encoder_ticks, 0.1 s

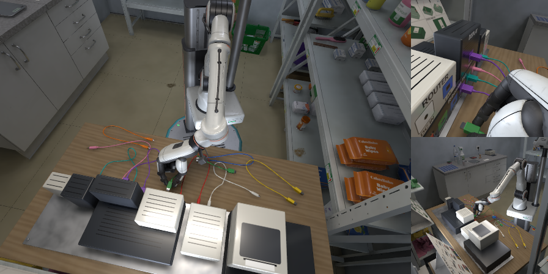R joints 15 5 117 -71 64 124, 546 -292 47, 39 -19 -90, -42 -91 1, 2, tips 23 49 176, 23 82 179, 9 64 89, -15 61 80, -31 59 72. Torso joints 343. Base. Camera 866 -269 810, -54 18 -82, 23 97 5
2219,2111,3381,1235,2772,3454,2,23,49,176,23,82,179,9,64,89,-15,61,80,-31,59,72,343,0,0,2048

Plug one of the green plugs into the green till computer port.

2219,2123,3369,1224,2771,3456,0,26,69,170,26,61,171,9,64,90,-15,62,79,-30,59,73,343,0,0,2048
